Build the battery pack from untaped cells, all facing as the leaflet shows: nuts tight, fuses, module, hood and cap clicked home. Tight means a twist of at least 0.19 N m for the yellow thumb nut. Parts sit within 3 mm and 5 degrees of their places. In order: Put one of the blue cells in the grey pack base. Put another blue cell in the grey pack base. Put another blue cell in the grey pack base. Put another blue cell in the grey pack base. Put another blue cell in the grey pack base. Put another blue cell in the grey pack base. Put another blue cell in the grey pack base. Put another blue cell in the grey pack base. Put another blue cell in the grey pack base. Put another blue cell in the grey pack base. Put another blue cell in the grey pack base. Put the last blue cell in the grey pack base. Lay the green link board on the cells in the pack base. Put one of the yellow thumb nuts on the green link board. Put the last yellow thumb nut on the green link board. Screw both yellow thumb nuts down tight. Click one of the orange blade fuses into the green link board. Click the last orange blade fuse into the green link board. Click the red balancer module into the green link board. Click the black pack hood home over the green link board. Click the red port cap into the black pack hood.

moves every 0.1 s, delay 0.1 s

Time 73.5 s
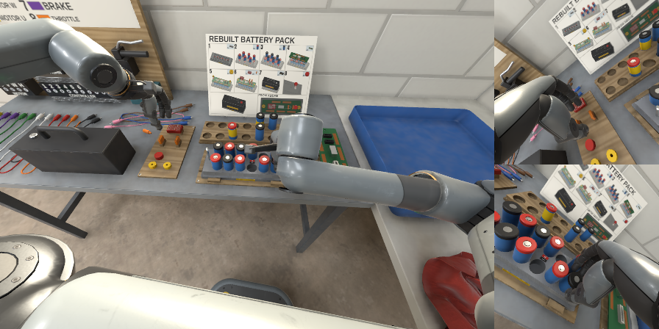C551 R520603337502600501506498600036t516520624i526574625m506571624r487541561e603572282 L436583359500600500494500400037t517480624i526426625m506426624r487460566e379526266 E509552

R500500501m500508501r500499505
R500488502m500508502e500491504
R499476506m500507502r500500502
R495477520m500500501
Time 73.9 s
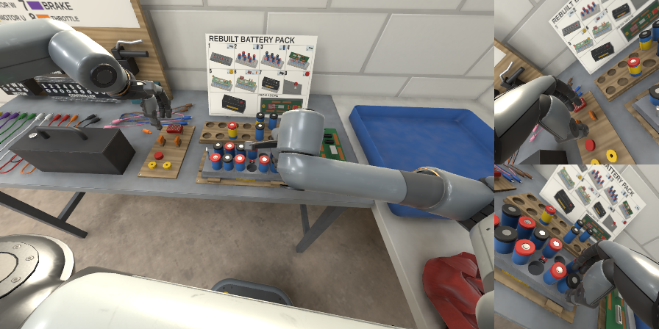C551 R520598338502600501506499600040t516520623i526574625m506579625r487540566e602569284 L436583359500600500494500400037t517480624i526426625m506426624r487460566e379526266 E509552

R491484535m500495499
R489492544
R488498548500500501500m500496499
R488500548
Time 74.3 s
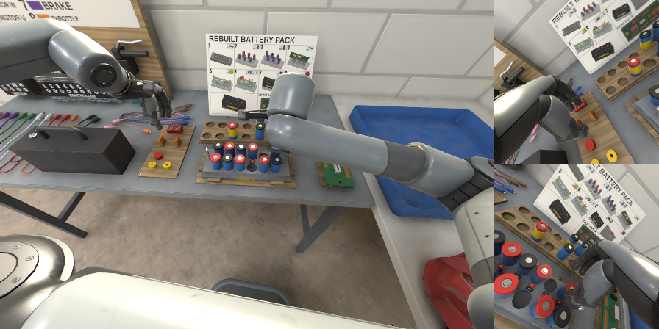C551 R516594353502600500506500600038t516520623i526574625m506575625r487540566e596566290 L436583359500600500494500400037t517480624i526426625m506426624r487460566e379526266 E509552

R488500547500500501500e477492516
R489502543
R491506536501500501500
R494513523
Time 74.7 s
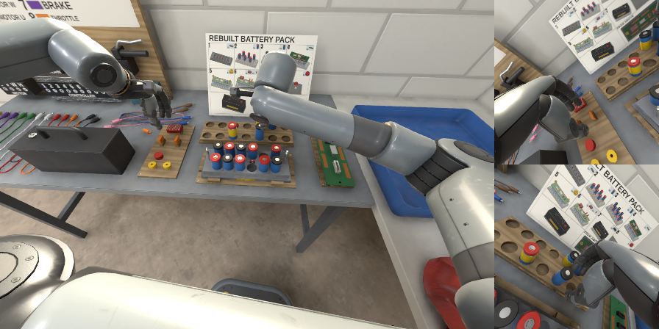C551 R510595374501600499506501600037t516520623i526574625m506574624r487540566e583563298 L436582359500600500494500400037t517480624i526426625m506426624r487460566e379526266 E509552

R498519510
R500523502
R500521500
R500514500
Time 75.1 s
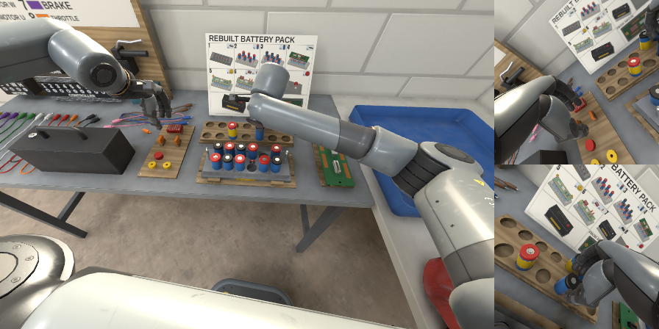C551 R509603377500600500506500600037t516520623i526574625m506574624r487540566e581566299 L436582359500600500494500400037t517480624i526426625m506426624r487460566e379526266 E509552

R500504500
hold
hold
Rt500502500i500497500m500497500
Rt500508500i499492500m500492500
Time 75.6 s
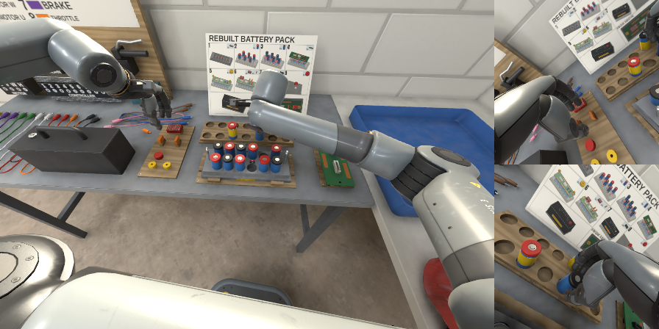C551 R510605377500600500506500600037t516520623i526574625m506573624r487540566e581568298 L436582359500600500494500400037t517480624i526426625m506426624r487460566e379526266 E509552

Rt500502500i500498500m500498500
Rt501505499i500498499m500498499
Rt501509498i500497499m500497498r500500497
Rt501514497i499493499m500494498
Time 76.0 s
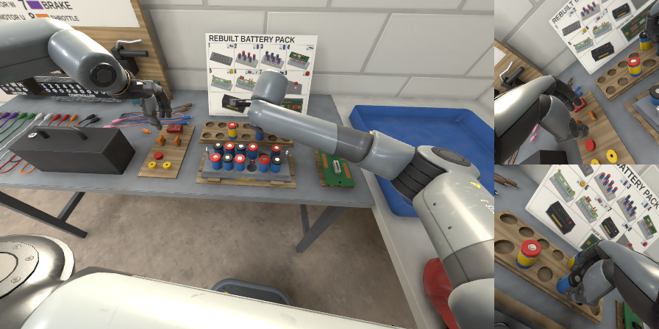C551 R510605377500600500506500600029t517524623i526569624m506569624r487540566e581568298 L436582359500600500494500400037t517480624i526426625m506426624r487460566e379526266 E509552

R500498500r500500497
R500489500t501512497i499492498m500493498r500500497
R500478500t501513497m500492498r500500497
R500467500r500500497e501482504
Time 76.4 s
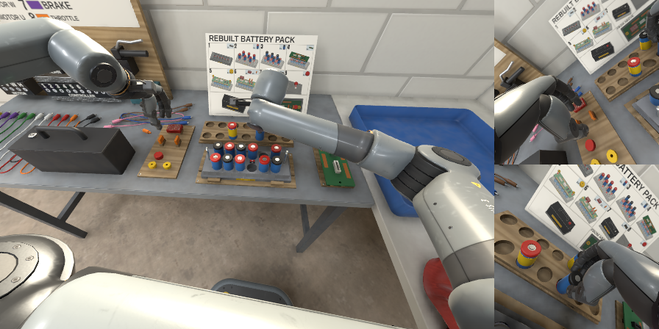C551 R510603377500600500506500600025t517527623i525568624m506568624r487540562e581567298 L436582359500600500494500400037t517480624i526426625m506426624r487460566e379526265 E509552

R500459498r500500497
R501458492
R502464484
R502478471t502514497r500501499
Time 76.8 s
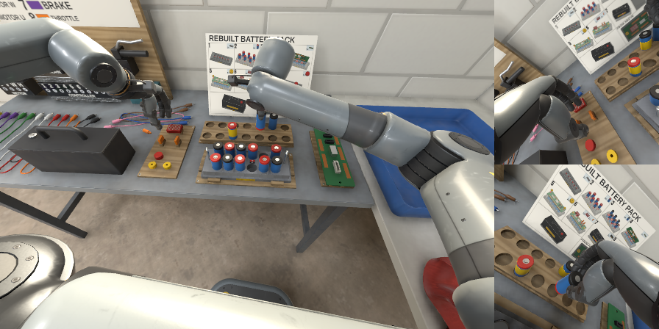C551 R510587376500600500506500600024t516527623i525567624m506568624r487540559e582560299 L436583359500600500494500400037t517480624i526426625m506426624r487460566e379526266 E509552

R503493459
R504499455e520505489
R504501457r500501499e519504489
R503506467
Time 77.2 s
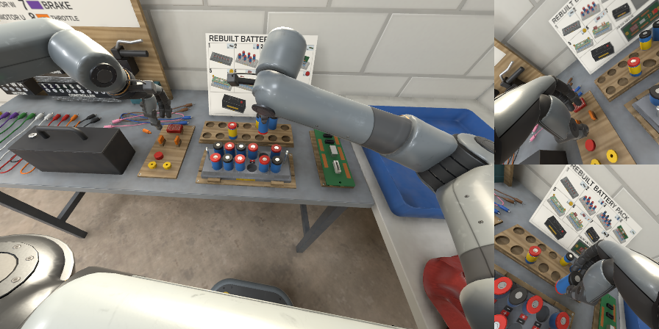C551 R511581358500600501506499600024t517527623i525567624m506568624r487541558e590560295 L436582359500600500494500400037t517480624i526426625m506426624r487460566e379526266 E509552

R501510480499500500500
R500508491
hold
hold
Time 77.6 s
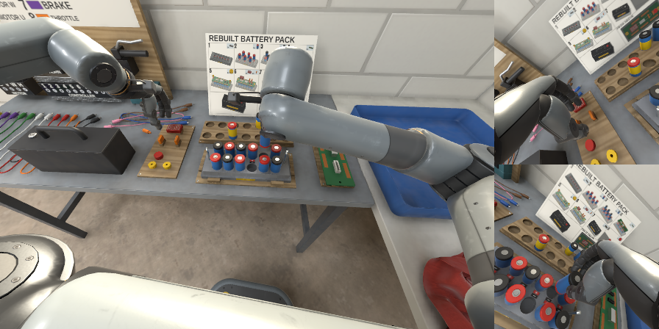C551 R512585350500600500506500600024t517527623i525567624m506568624r487542557e593562293 L436582359500600500494500400037t517480624i526426625m506426624r487460566e379526266 E509552

R500500500
R500502500
R500511500499500499500
R499521500499500498500
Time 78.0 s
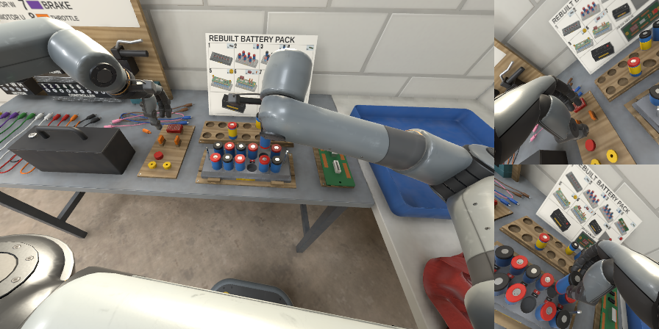C551 R512586350500600500506500600024t517527623i525567624m506568624r487542557e593563293 L436582359500600500494500400037t517480624i526426625m506426624r487460566e379526266 E509552

R499525500
R500524499
R500520499
R500516500
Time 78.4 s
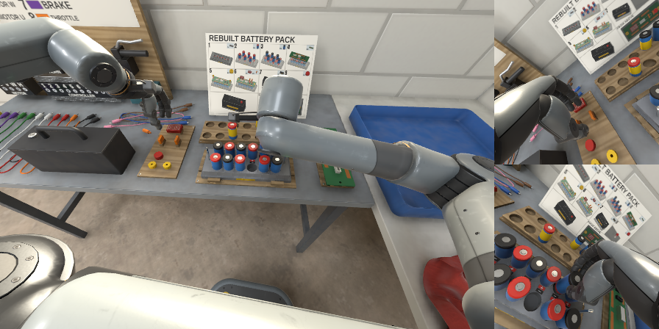C551 R512597350502600499506501600024t517527623i525567624m506568624r487542557e593568292 L436582359500600500494500400037t517480624i526426625m506426624r487460566e379526266 E509552

R500517500
R500516500
R500510500
hold
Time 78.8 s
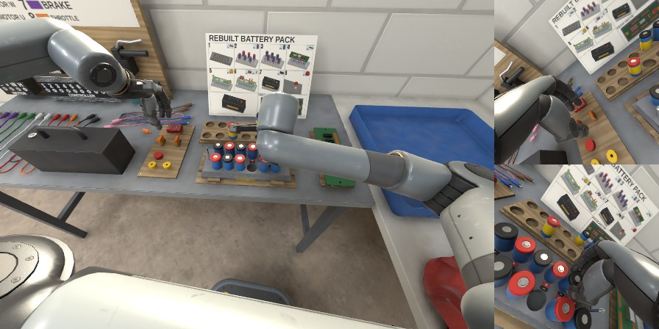C551 R512604350502600499506501600024t517527623i525567624m506568624r487542557e593571291 L436582359500600500494500400037t517480624i526426625m506426624r487460566e379526266 E509552

hold
R500500499t501511497i500495499m500495498r500501500
Rt500504500i500498500m500498500r500501500
R500499500t500499500i500501500m500501500r500499500
Rt500499500i500501500m500501500r500499500
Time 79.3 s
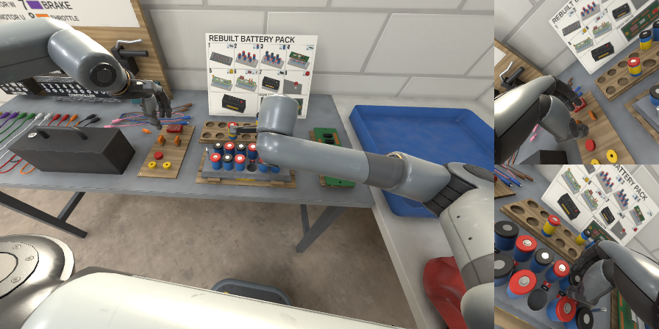C551 R512604350502600499506501600026t516526624i525568625m506568624r486543557e593571291 L436582359500600500494500400037t517480624i526426625m506426624r487460566e379526266 E509552

Rt500498500i500502500m500502500
Rt500498500i500502500m500502500
Rt500496500i500504500m500504500
Rt500496500i500502500m500502500
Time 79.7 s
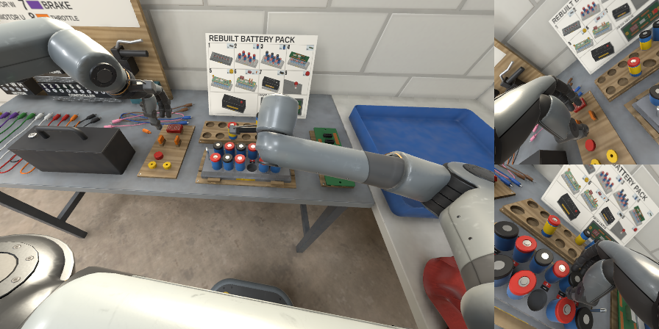C551 R512603350502600499506501600031t516524623i526571625m506572624r487542557e593571291 L436582359500600500494500400037t517480624i526426625m506426624r487460566e379526266 E509552

Rt500496500
Rt500496500
R500498499e501495501
R500486500
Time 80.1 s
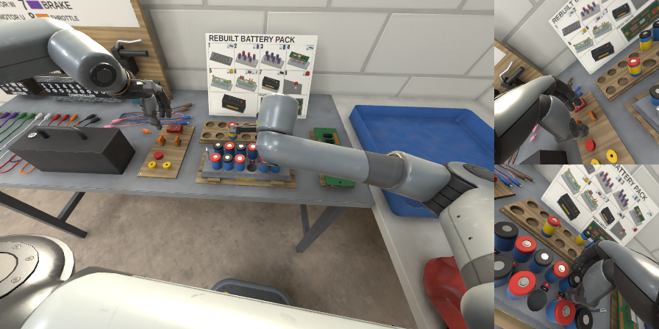C551 R512603350502600499506501600034t516522623i526572625m506573624r487542557e593570291 L436582359500600500494500400037t517480624i526426625m506426624r487460566e379526265 E509552

R502474504t500496500
R506476520t500498500
R510485537t501500500m500501500r500499505
R513493546500500501500t500501500i500501500
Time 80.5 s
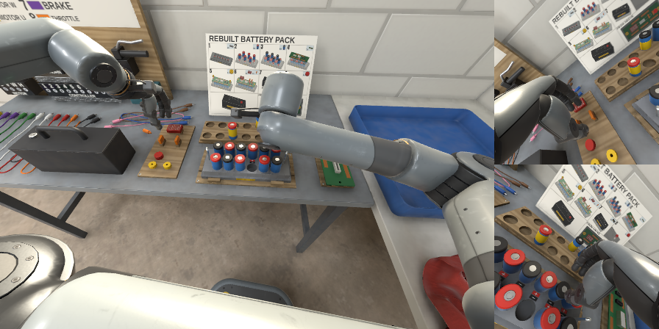C551 R513595356502600499506501600037t516519623i526572625m506573624r487542557e592566293 L436582359500600500494500400037t517480624i526426625m506426624r487460566e379526266 E509552

R514498548r500499506
R514500549t500501500r500499505e490490508
R513500548501500501500r500500504
R513501546
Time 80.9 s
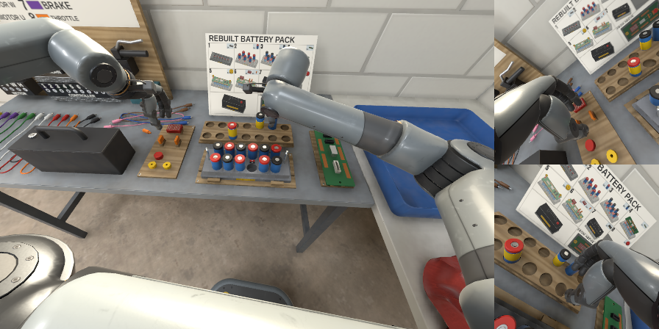C551 R520594380501600498506502600037t517520623i526573625m506573624r487540565e586561297 L436582359500600500494500400037t517480624i526426625m506426624r487460566e379526266 E509552

R511504540
R507512526r500500501
R504520513502500500500
R502523504
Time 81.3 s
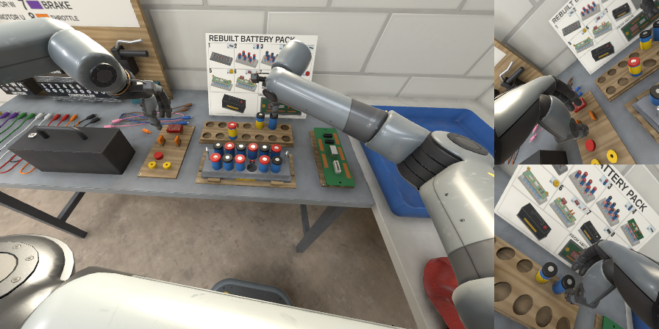C551 R523598392500600499506501600037t517520623i526573625m506573624r487540567e581562299 L436582359500600500494500400037t517480624i526426625m506426624r487460566e379526266 E509552

R501522500
R500514499
hold
hold
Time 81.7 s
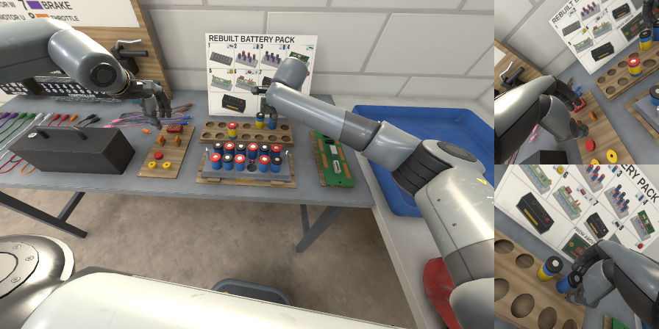C551 R523604393500600500506500600037t517520623i526573625m506573624r487540567e581565299 L436582359500600500494500400037t517480624i526426625m506426624r487460566e379526266 E509552

hold
R500500500t500502500i500498500m500497500
Rt500508500i499492500m500492500
Rt500501500i500499500m500499500
Rt501506499i500497499m500498499r500500499
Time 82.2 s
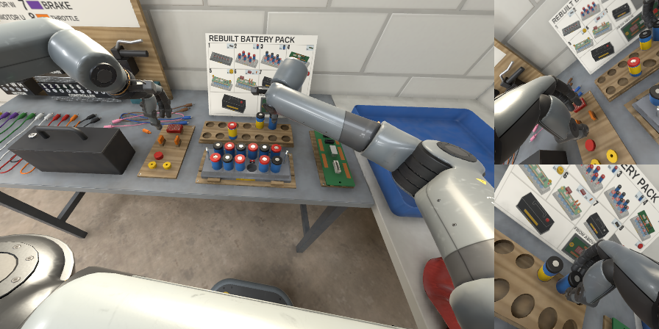C551 R523604393500600500506500600028t517524623i526569625m506569625r487540567e581565299 L436582359500600500494500400037t517480624i526426625m506426624r487460566e379526266 E509552

Rt501511498i500496499m500496498r500500497
Rt501515497i499492499m500493498
R500497500t501511498i500494499m500495499r500500497
R500487500t501511497i499493498m500494498r500500497
